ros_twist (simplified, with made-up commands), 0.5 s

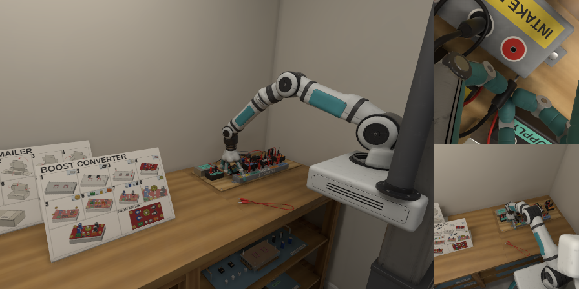R 724 30 45, 6 -16 -98, 31 94 -14, 11, tips 0 -13 133, 102 -33 138, 8 12 133, -8 11 132, -107 -35 135. Base. Camera -201 865 570, 76 -59 -28, -61 -79 4

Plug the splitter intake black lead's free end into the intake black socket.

twist: {linear: {x: -0.008, y: 0.003, z: 0.053}, angular: {x: 0.00, y: 0.00, z: -0.01}}
gripper: {position: 0.007}
thumb: {thumb_x: 0.000, thumb_y: 0.000, thumb_z: 0.000}
index: {index_x: 0.000, index_y: 0.000, index_z: 0.000}
middle: {middle_x: 0.000, middle_y: -0.002, middle_z: -0.002}
ring: {ring_x: 0.000, ring_y: 0.000, ring_z: 0.000}
little: {little_x: 0.000, little_y: 0.000, little_z: 0.000}
cmd_vel: {linear: {x: 0.000, y: 0.000}, angular: {z: 0.000}}
